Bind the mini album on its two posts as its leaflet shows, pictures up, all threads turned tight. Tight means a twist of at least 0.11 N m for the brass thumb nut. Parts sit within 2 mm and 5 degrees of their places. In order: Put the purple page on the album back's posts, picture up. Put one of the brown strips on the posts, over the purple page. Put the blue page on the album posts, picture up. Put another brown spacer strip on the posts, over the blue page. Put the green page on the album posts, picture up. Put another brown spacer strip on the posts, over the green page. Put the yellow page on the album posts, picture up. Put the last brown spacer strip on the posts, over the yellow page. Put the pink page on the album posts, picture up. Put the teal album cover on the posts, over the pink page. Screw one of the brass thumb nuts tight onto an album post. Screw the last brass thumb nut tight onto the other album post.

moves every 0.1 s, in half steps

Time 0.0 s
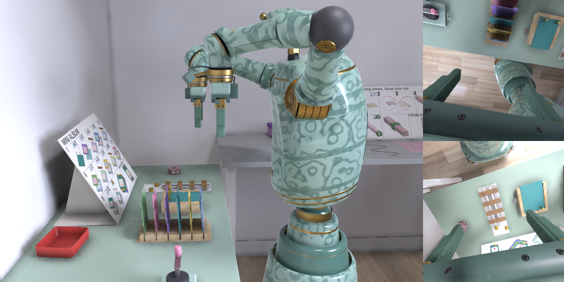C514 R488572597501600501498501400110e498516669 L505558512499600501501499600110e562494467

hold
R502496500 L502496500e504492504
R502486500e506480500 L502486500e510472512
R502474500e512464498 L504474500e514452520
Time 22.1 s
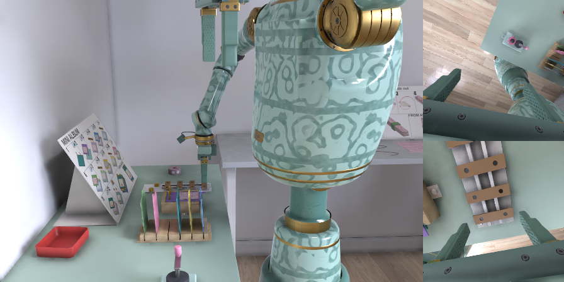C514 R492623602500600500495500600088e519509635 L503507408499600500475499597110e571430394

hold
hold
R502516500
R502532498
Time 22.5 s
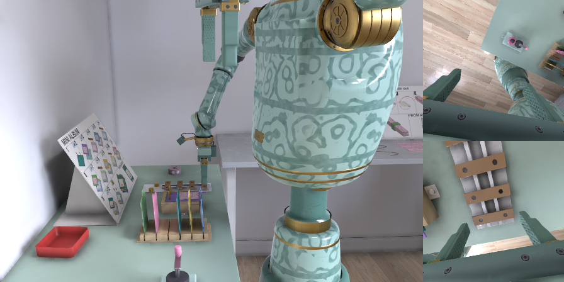C514 R492626602500600500495500600088e519511634 L503507408499600501475499597110e571430394

R502534498
R500524500
R502512500
hold
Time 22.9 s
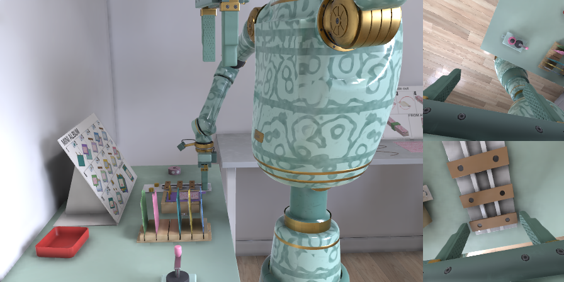C514 R493630602500600500495500600088e520516633 L503507408499600500475499597110e571430394

hold
R500500500500500500488
hold
hold
hold
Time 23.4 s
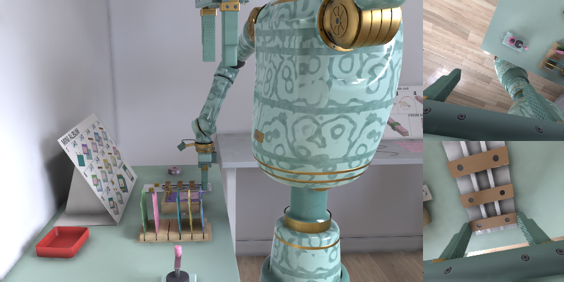C514 R493630602500600500495500600079e520516633 L503507408499600500475499597110e571430394

R500496500
R500482500
R498464496
R486448478
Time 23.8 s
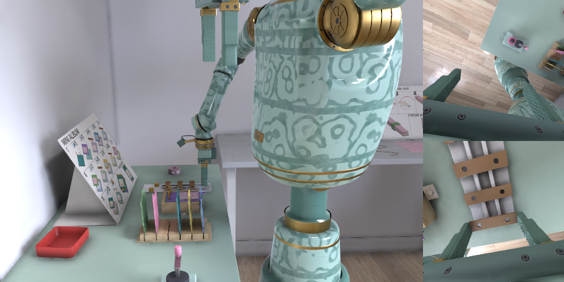C514 R492625601500600500495500600079e520513634 L503507408499600500475499597110e571430394

R473440455
R461444437
R456456425
R452474415
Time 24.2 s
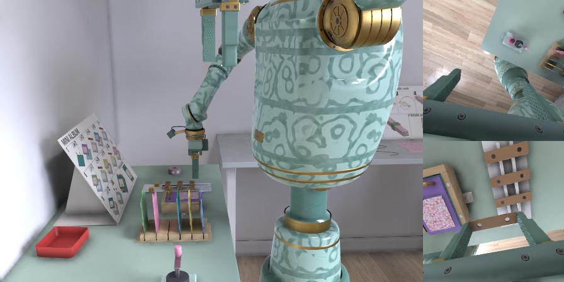C514 R484614587500600500495500600079e517512633 L503507408499600500475499597110e571430394

R450488411
R452498409
R454502411500500502500
R458504419
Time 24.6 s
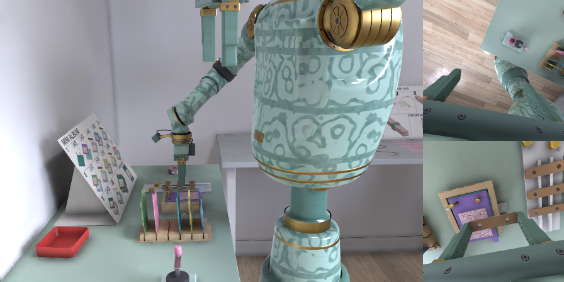C514 R474614568500600500495500600079e511527624 L503507408499600500475499597110e571430394

R463504431
R477502453
R491500474
hold
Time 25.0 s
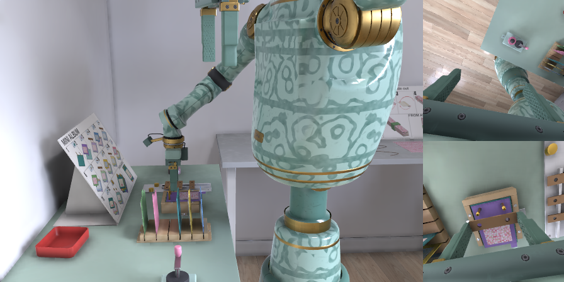C514 R469615559500600500495500600079e506534616 L503507408499600500475499597110e571430394

hold
hold
hold
R494502498
R486504498
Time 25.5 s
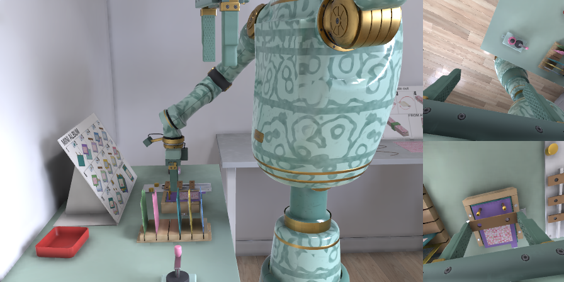C514 R469615559500600500495500600079e506535616 L503507408499600500475499597110e571430394

R484506500
R484508500
R490510500
R496510500
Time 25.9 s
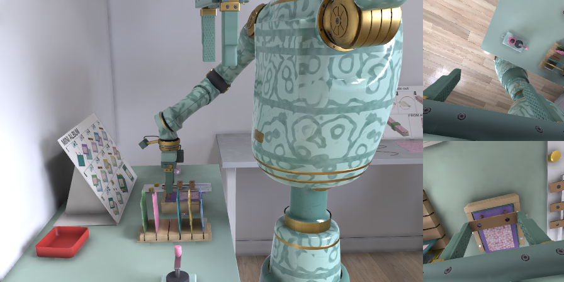C514 R466617559500600500495500600079e505536614 L503507408499600500475499597110e571430394

R500512500
R502512500
R502510500
R500508500
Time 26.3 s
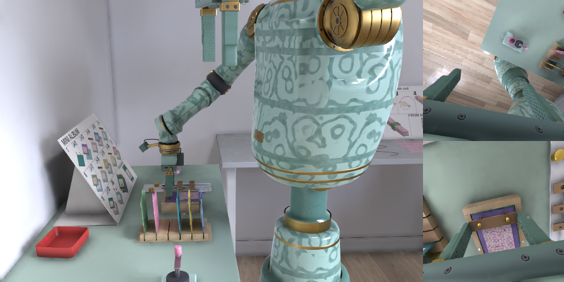C514 R466619559500600500495500600079e505537613 L503507408499600501475499597110e571430394

hold
hold
hold
R500508500
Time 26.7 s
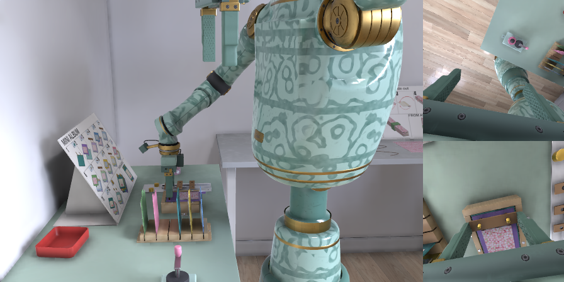C514 R466620559500600500495500600079e505537613 L503507408499600500475499597110e571430394

R500516502
R502518500
R502516500
hold
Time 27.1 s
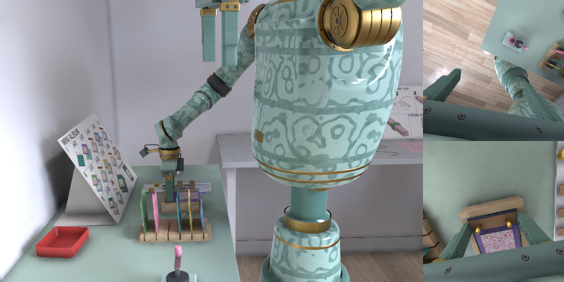C514 R466624559500600500495500600079e506539612 L503507408499600500475499597110e571430394

R500502500500500500513
hold
hold
hold
R500496502
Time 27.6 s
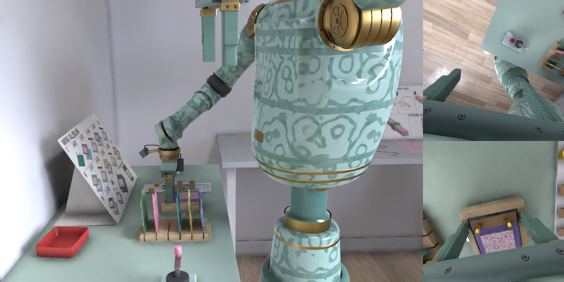C514 R466624559500600500495500600092e506539612 L503507408499600500475499597110e571430394

R502478502500500498500
R504456498500500496500
R512434486500500490500
R525422473500500486500
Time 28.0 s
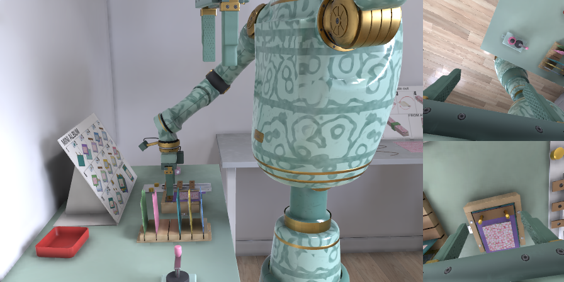C514 R467616558503600500495500600092e504536614 L503507408499600500475499597110e571430394

R543420455502500482500
R555424441502500478500
R560434427501500476500
R558448415501500476503
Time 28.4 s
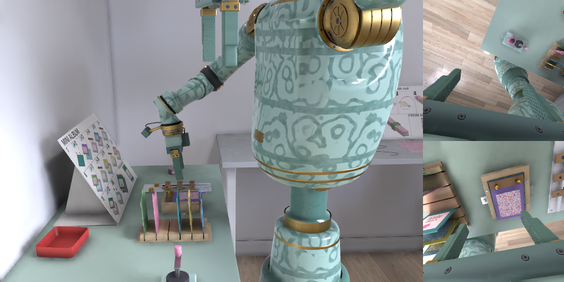C514 R477600547517599501495500600092e498533611 L503507408499600500475499597110e571430394

R552468403500500478500
R546486395500500478500
R542496395500500480500
R538500399500500482503
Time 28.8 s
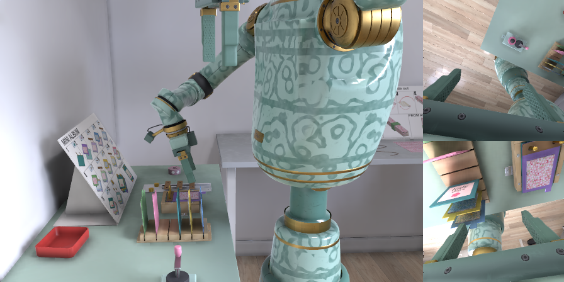C514 R487596526532595502495500600095e489539594 L503507408499600500475499597110e571430395

R530502421500500486500
R521502446500500490500
R511500472
R504498492498500498500
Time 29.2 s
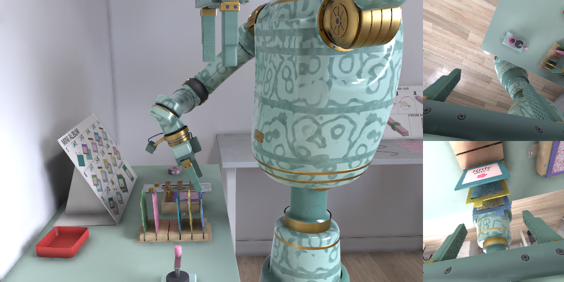C514 R492596513539592503495499600098e486541582 L503507408499600500475499597110e571430394

hold
hold
R500516500500500500497
R502534500500500500494
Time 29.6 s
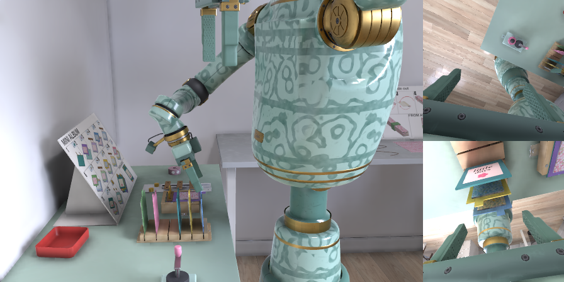C514 R492597513539592502495500600095e486542582 L503507408499600500475499597110e571430394

R504546500
R502548500e526528493
R502542500
R502528500
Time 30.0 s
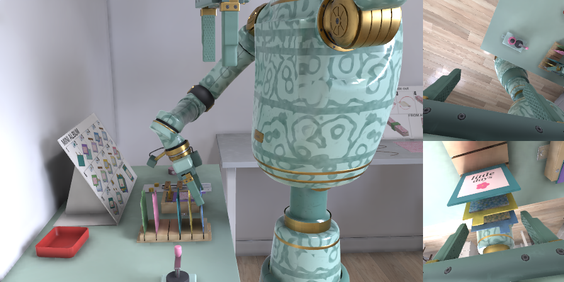C514 R492606513540592502495500600092e491547580 L503507408499600501475499597110e571430394

R500514502
hold
hold
R500498500500500502482
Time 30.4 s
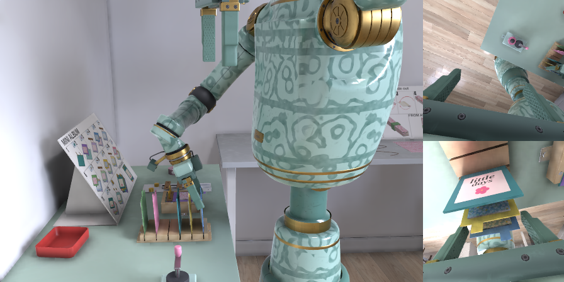C514 R492609513539592502495500600092e492548580 L503507408499600501475499597110e571430394

hold
R502500500500500500500
hold
R500496500
R500480500
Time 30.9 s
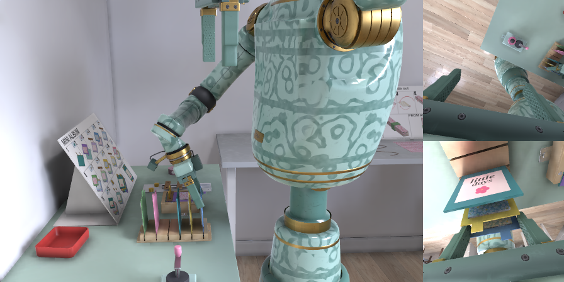C514 R492608513539592502495500600079e492547581 L503507408499600500475499597110e571430394

R500462502
R498446516
R495442534
R497454566
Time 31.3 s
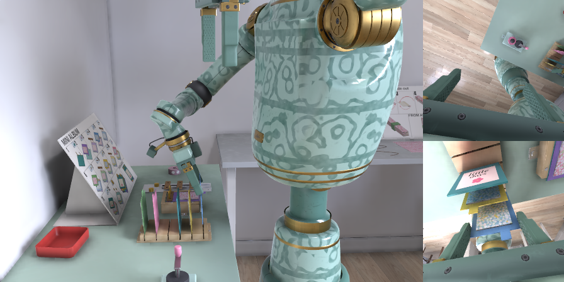C514 R492598516538592502495500600079e488542585 L503507408499600501475499597110e571430394

R496470590500500502500
R500482596500500510500
R504490590500500522500
R508496572499500530500e548480575
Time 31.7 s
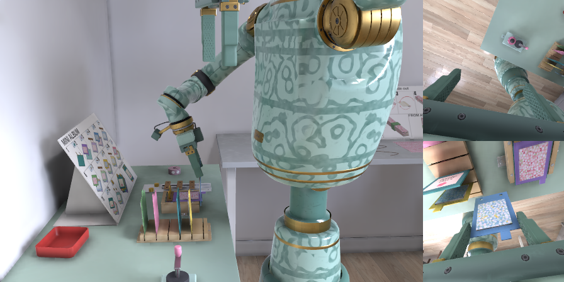C514 R492594535531595501495501600079e493535604 L503507408499600501475499597110e571430394

R509498554499500534500e549486561
R511502542499500536500
R509502536499500536500
R509504532499500536500
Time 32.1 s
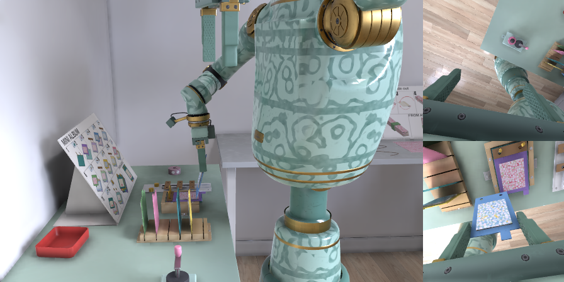C514 R493594545505600500495500600079e503532616 L503507408499600501475499597110e571430394

R509506528499500536500
R507510526499500538500
R505512524497500538500
R506512522497500538500
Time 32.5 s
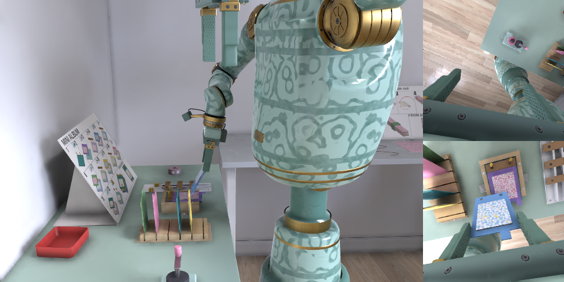C514 R495596551479598499495500600079e512530622 L503507408499600501475499597110e571430394

R506514520499500538500
R504516516499500538500
R502518516499500538500
R502520514497500538500
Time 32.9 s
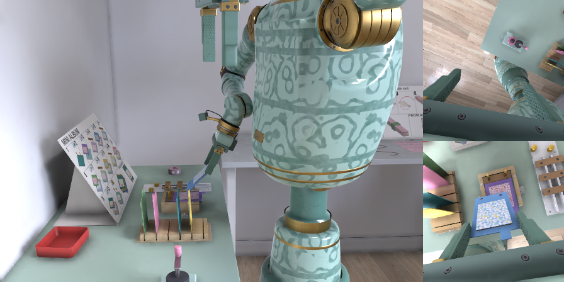C514 R496599554456590498495500600079e520531625 L503507408499600501475499597110e571430394

R500522514497500538500
R498524512499500538500
R498524512499500538500
R498526510499500538500
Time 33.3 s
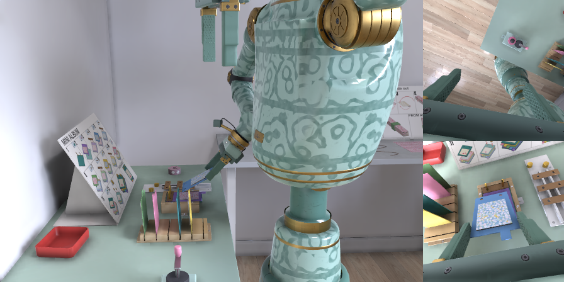C514 R496605557431572497495500600079e526535624 L503507408499600501475499597110e571430394

R496528510497500536500
R494528510497500536500
R494528510499500536500
R496526508499500536500
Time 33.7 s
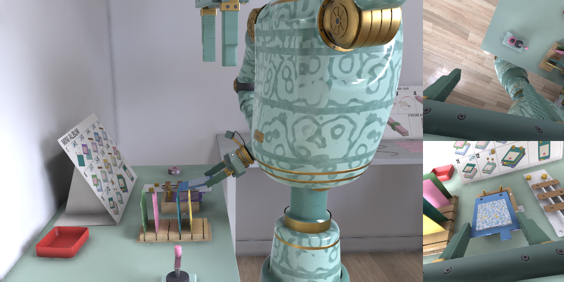C514 R495611559414552496495500600079e531541620 L503507408499600501475499597110e571430394

R498524506499500532500
R500516504500500520500
R498508502500500510500
hold
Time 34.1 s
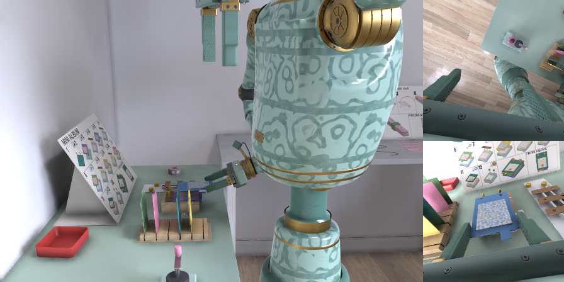C514 R495615560407537495495500600079e535546616 L503507408499600501475499597110e571430394

hold
hold
R484498500
R468498499
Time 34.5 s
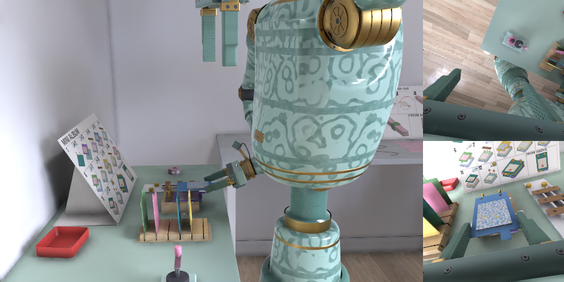C514 R493615560407536495495500600079e534547616 L503507408499600500475499597110e571430394

R460498497
R462500497500500498500
R476504499
R492510500
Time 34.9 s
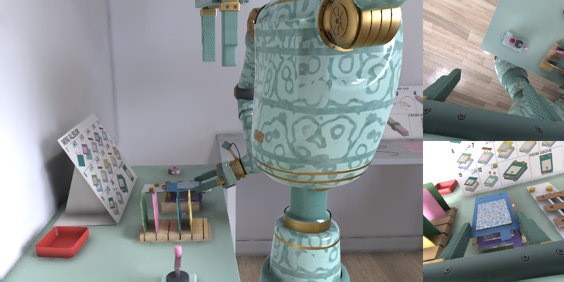C514 R486615560407537495495500600079e531546616 L503507408499600500475499597110e571430394

R500512500
R500512500
R500512500
R500510500
